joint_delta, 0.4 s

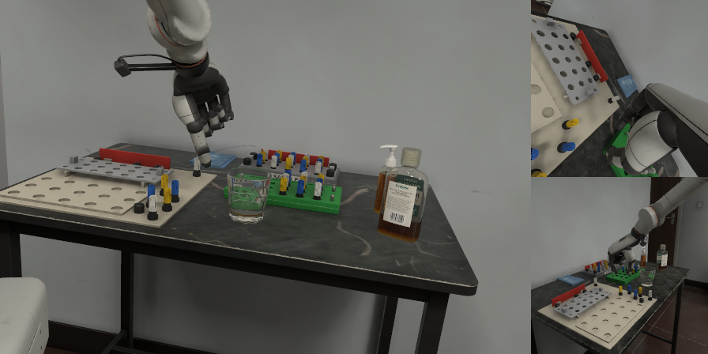R joints 27 27 100 -1 15 -35, 674 -316 844, -3 -29 -96, 100 -8 -1, 21, tips 21 37 176, 21 96 178, 9 62 105, -14 57 94, -30 56 85. Torso joints 428. Base. Camera -288 -203 1078, 93 -24 -27, -22 -97 9

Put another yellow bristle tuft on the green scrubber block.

R442478536139515943499t500500500i500500500m500500500r500500500l501500500
